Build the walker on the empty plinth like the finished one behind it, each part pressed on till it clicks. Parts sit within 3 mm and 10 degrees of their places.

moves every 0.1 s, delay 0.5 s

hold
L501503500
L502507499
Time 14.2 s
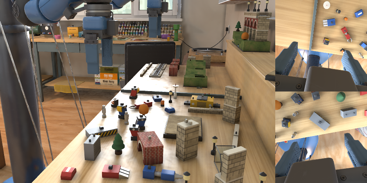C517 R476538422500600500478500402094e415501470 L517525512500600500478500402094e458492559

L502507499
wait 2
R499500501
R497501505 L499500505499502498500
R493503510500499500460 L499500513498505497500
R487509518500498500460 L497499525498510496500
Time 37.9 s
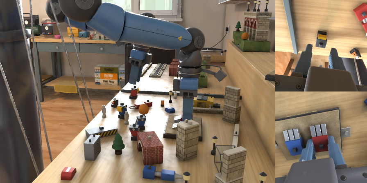C517 R538580439500600500521500598029e467496411 L497569506480598506470500405037e429500504

hold
hold
hold
R499509500
R499503500
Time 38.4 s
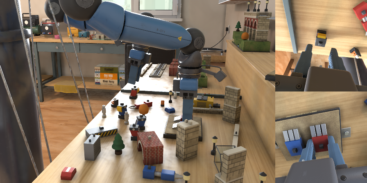C517 R538581438500600500521500598029e468495412 L496569506481598506470500405037e429499504

R499500500
R500498500
R500497500
hold
hold
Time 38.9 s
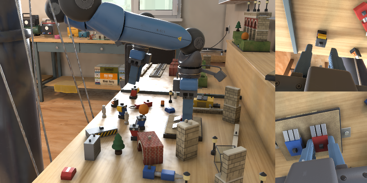C517 R538581438500600500521500598029e467496411 L497569506480598506470500405037e429500504

hold
R500497500499500500510
R500497500499500500508
hold
hold
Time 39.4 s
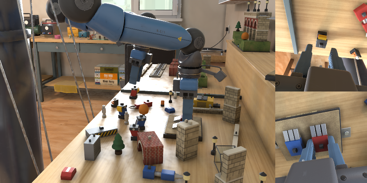C517 R538581438500600500521500598029e467496411 L497569506480598506470500405037e429500504

hold
hold
hold
hold
hold
R499493500 L500506501
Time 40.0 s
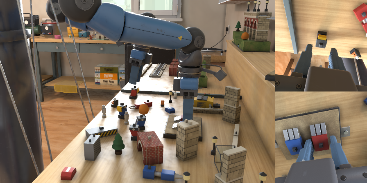C517 R538580438501600500521500598037e467496411 L497569506480598506470500405037e429500504

R498484499 L501512501
R495472496 L500519500
R489464492 L500523500
R478470484 L500518500
R468481475500499501500 L499511500500500500463
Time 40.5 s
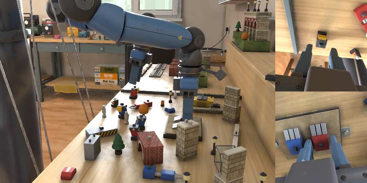C517 R538579438500600499521501598037e466496411 L497570506480598506470500405037e430500504

R460491469500498501500 L499505499
R455497466500497500500
R454500465
R455501465500498501500
R458503468500498501500
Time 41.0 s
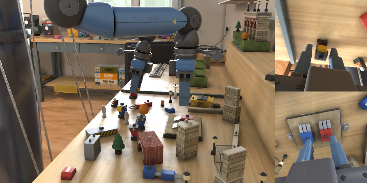C517 R529564432500600500521500598037e453501405 L497580506480598506470500405037e432500504

R463506473500498500500
R474508481
R484509488499499501500
R493507494
hold
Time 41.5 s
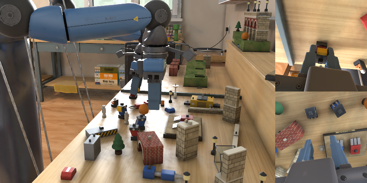C517 R504564413500600500517500599037e426503397 L497580506480598506470500405023e432500504

hold
hold
hold
L500491500
L500482499500501500500
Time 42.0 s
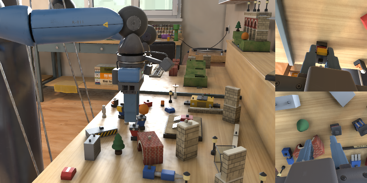C517 R496567407500600500515500599037e417502396 L497580506480598506470500405023e432500504

L502472495500506500500
L506467490500514500500
L511476482500526501500
L516489475500535501500
L520496471500541500500
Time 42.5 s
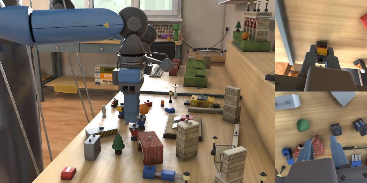C517 R496567407500600500515500599037e418502396 L497578506480598506470500405023e431500504

L521499469499543500500
L521500467499544500500
L521500467500544500500
L521499467500544500500
L520499466499544500500
